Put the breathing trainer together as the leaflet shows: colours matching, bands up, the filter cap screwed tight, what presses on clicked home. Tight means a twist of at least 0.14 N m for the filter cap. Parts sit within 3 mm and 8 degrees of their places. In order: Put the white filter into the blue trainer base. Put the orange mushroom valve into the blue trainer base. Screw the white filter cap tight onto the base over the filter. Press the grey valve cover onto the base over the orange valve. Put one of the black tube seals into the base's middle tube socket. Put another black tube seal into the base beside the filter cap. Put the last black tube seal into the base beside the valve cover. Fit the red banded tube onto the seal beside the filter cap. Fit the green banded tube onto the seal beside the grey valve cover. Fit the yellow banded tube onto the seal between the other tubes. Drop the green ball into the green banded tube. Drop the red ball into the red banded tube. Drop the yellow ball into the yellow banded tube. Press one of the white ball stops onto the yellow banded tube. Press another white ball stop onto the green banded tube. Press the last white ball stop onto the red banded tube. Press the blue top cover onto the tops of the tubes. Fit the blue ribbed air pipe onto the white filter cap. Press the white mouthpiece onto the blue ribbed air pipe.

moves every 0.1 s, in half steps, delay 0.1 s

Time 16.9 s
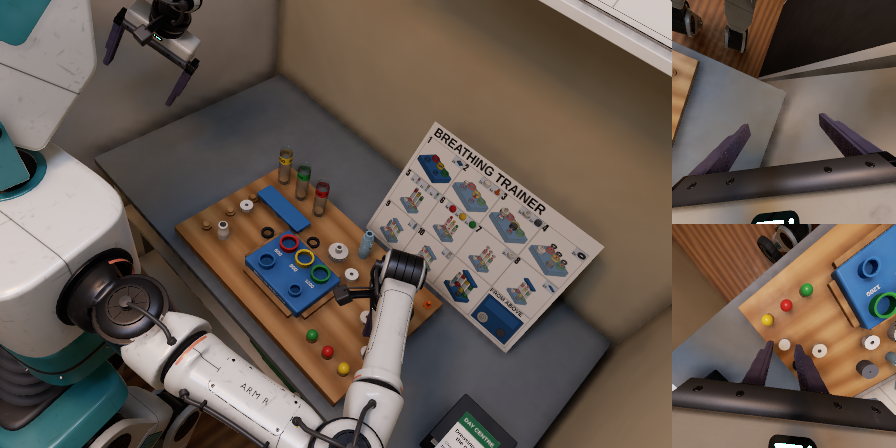C551 R557733360500600500501500600039e533658290 L430682475457589514413455521128e390602446

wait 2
R500500500
R500506500
R501518502
R501526502
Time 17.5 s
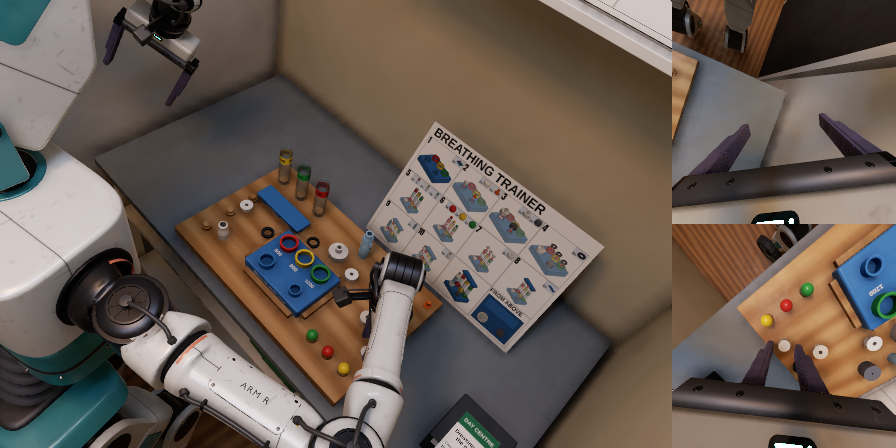C551 R557735361500600500501500600039e533659290 L430682475457589514413455521128e390602446

R500528500
R500520500
R500510500
hold
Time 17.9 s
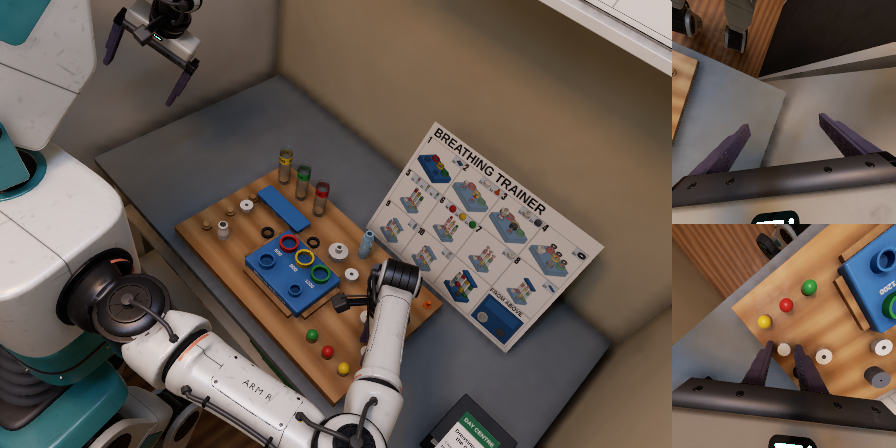C551 R557739361500600500501500600039e534659291 L430682475457589514413455521128e390602446

hold
R500498500500500500480
hold
hold
hold
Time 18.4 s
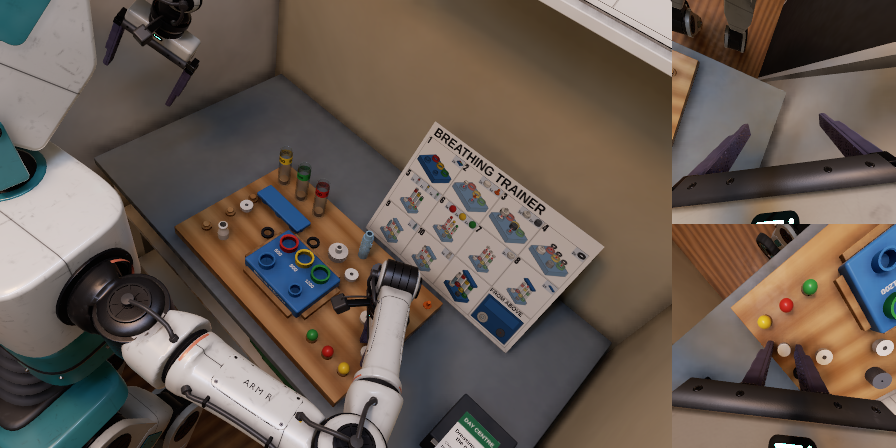C551 R557739361500600500501500600029e534659291 L430682475457589514413455521128e390602446

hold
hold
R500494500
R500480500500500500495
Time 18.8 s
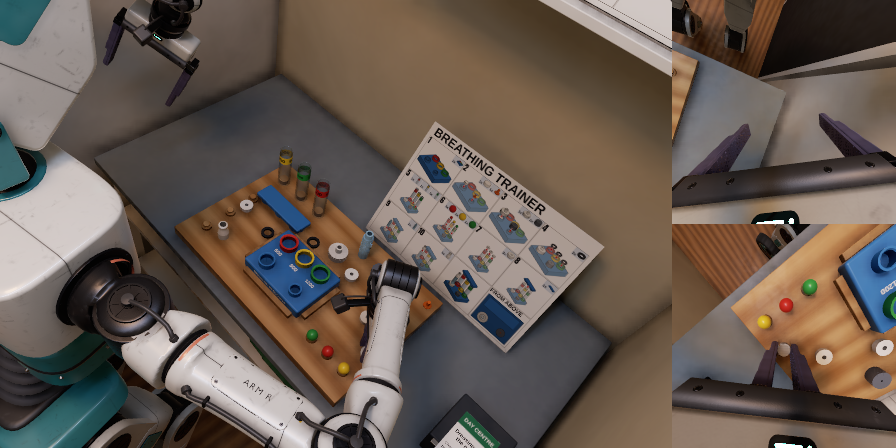C551 R557739361500600500501500600023e534659291 L430682475457589514413455521128e390602446

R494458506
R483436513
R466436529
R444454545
